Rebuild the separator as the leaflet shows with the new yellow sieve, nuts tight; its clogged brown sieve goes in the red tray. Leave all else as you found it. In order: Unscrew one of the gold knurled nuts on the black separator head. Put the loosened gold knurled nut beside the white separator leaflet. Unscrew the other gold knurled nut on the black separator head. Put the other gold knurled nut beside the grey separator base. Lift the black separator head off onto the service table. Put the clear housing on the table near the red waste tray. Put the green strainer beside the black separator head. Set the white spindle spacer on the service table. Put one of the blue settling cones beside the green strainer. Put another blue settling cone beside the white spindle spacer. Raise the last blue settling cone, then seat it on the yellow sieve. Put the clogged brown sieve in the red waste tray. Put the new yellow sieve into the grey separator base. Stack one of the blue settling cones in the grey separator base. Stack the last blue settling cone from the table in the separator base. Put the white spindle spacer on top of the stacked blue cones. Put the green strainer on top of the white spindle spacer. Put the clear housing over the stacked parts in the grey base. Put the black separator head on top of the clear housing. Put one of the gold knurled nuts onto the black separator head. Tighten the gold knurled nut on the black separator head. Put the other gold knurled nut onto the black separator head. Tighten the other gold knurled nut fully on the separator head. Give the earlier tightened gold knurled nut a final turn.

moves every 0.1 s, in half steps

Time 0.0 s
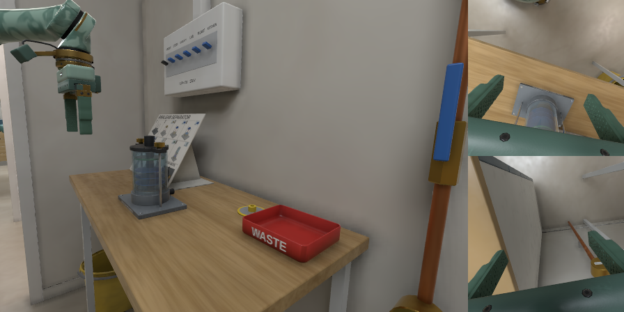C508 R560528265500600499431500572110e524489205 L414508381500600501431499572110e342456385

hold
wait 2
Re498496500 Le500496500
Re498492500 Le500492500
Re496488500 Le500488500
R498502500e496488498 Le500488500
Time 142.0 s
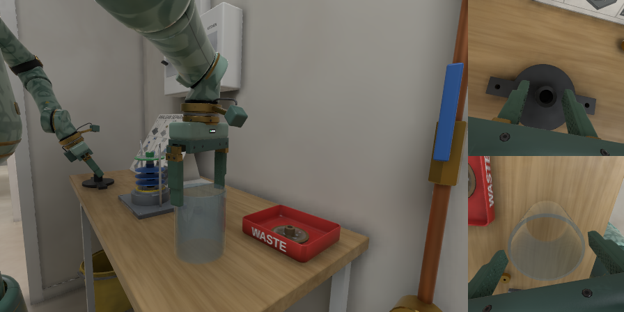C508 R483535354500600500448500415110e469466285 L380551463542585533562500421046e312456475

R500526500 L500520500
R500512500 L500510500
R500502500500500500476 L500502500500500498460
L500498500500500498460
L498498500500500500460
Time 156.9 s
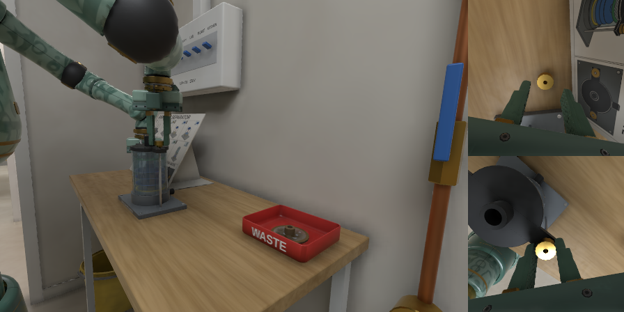C508 R451517401500600500600500491025e467471331 L424549453500600500595500532042e359464467

R500504500500618502500
R500504500500618502500e506490500
R502504498498618500500
R502502498498618500500
R502504498500618500500e506492500
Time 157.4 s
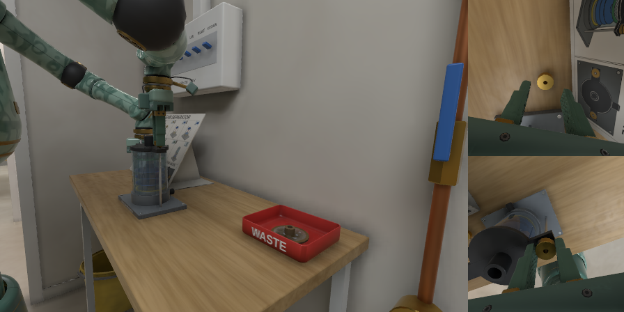C508 R451517401500600500548500412025e470466331 L424549453500600500595500532042e359464467

R502504498500618500500
R502504498500618502500
R502504498500620502500
R502504498500620500500e504490500
R502504498500618500500
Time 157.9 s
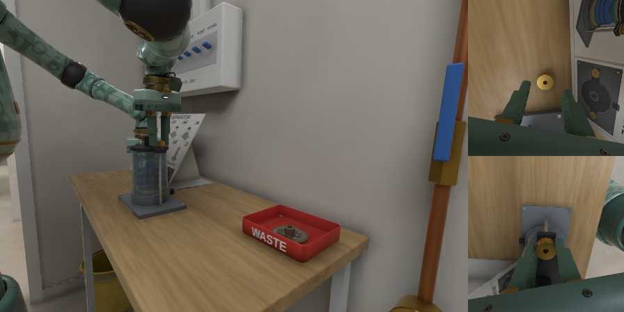C508 R451517401500600500443500418025e472463331 L424549453500600500595500532042e359464467

R502504496500618500500
R502504496500618500500
R502504496498618500500
R500502498500618502500e504492502
R500502498500618502500
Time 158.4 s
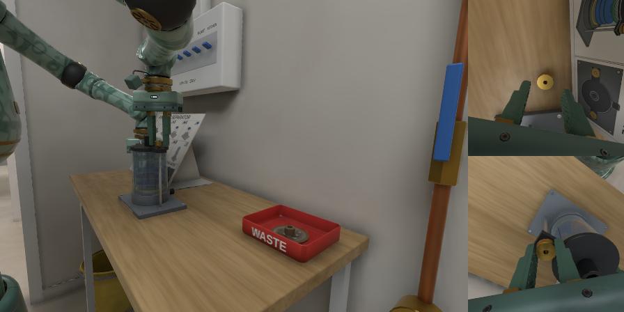C508 R452517401500600500403500524024e473459332 L424549453500600500595500532042e359464467

R500502498500618502500
R500502498500618502500
R500502498500618502500e502492504
R500502498500618502500
R500502498500614502500
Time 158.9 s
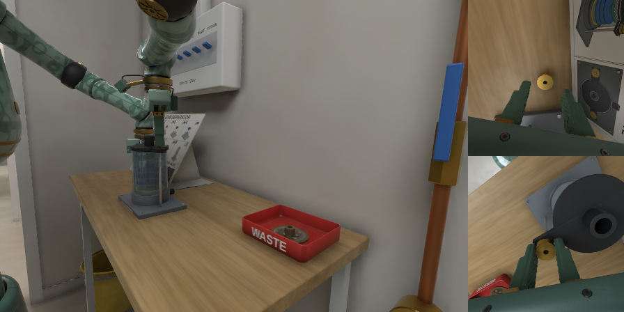C508 R452517401501600500476500597024e474456333 L424549453500600500595500532042e359464467

R500502498500594502500
R500502498500568502500
R500502498500536500500
R500502498500512500500
hold
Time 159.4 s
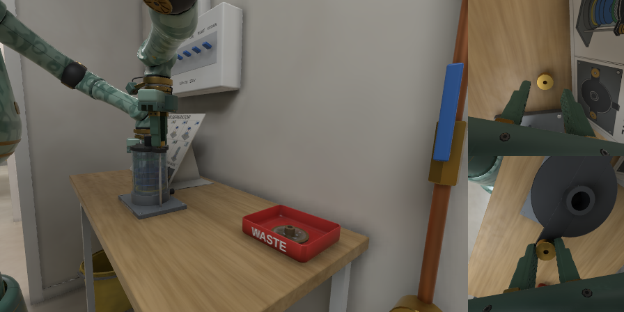C508 R452517401500600500518500598024e475453333 L424549453500600500595500532042e359464467

hold
R500498500
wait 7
R500500498500470500513
R500502498500434500500
R500502498500406500500
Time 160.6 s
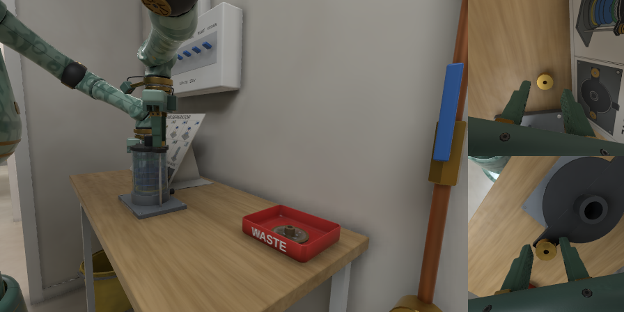C508 R452517401500600500486500599037e475454333 L424549453500600500595500532042e359464467

R498500498500390500500
R498500498500382500500
R500500500500380500500e494520496
R500500500500380500500
R498498500500380500500
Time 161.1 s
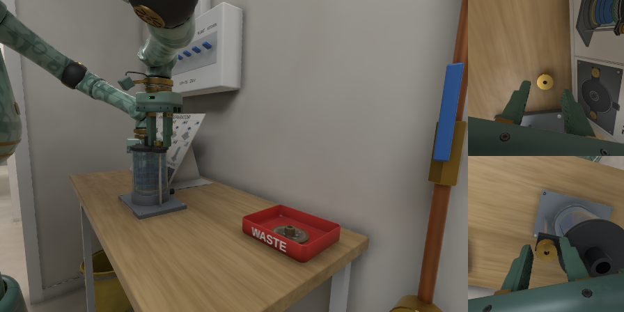C508 R452517401500600500405500532037e474458332 L424549453500600500595500532042e359464467

R498498500500380498500
R500500500500380498500
R500500500500380500500e492518497
R500498498500380500500
R500498498500380498500
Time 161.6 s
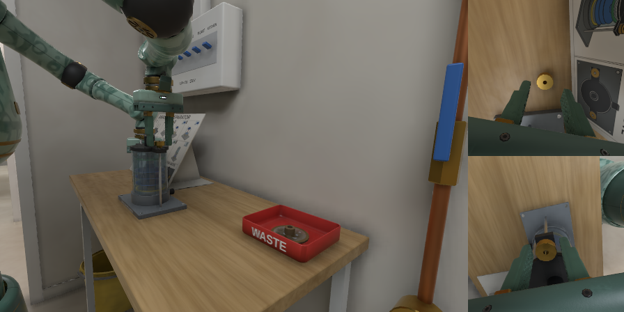C508 R452517401500600500430500429037e472462332 L424549453500600500595500532042e359464467

R500500500500380498500
R498500500500380500500
R500498500500380500500e492518497
R500498498500380500500
R500500498502380498500
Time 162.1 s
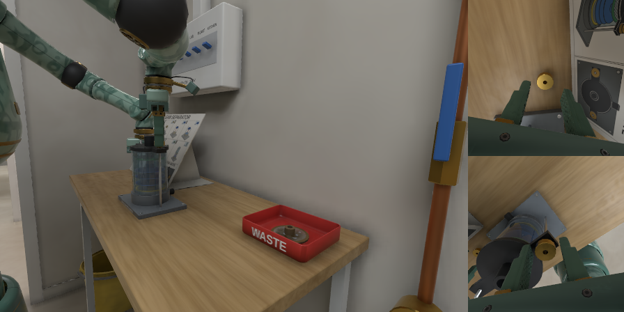C508 R452517401500600500534500406037e470466331 L424549453500600500595500532042e359464467

R498500500502380498500
R500498500500380500500e490516499
R500498500500382500500
R498500500500380500500
R498498500500380498500
